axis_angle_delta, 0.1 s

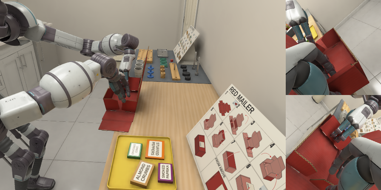R 727 -101 960, 35 1 -94, 8 100 5, 27, tips 21 34 153, 30 82 154, 6 82 155. L 714 121 933, 9 -2 -100, 9 100 -1, 34, tips 22 -31 153, 30 -86 154, 6 -85 155. Base. Camera 847 -1011 1460, -3 88 -47, 100 4 3

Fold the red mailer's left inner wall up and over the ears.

right position: 0.9 -0.1 -2.2; rotation: -0.04 -0.98 -0.18 3.5; gripper: 2.8; thumb: 0.0 0.0 0.0; index: 0.0 0.1 0.0
left position: 0.0 0.0 -0.1; rotation: 0.89 0.24 -0.37 0.2; gripper: 1.9; thumb: 0.0 -1.6 -0.4; index: 0.0 0.8 -0.2; middle: 0.0 0.4 -0.1
